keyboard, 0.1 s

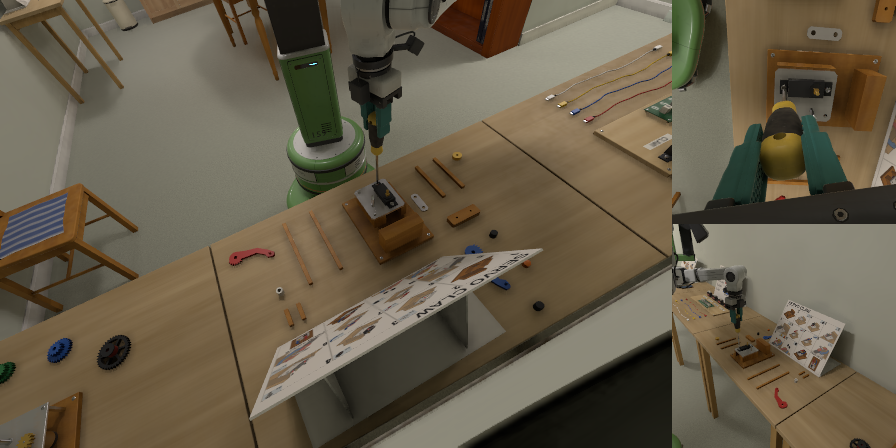R 23 406 530, 0 100 0, 63 0 -78, 31. Base. Camera 648, -13 81 57, 99 15 0

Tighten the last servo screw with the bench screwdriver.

> a1 w1 q13 x9
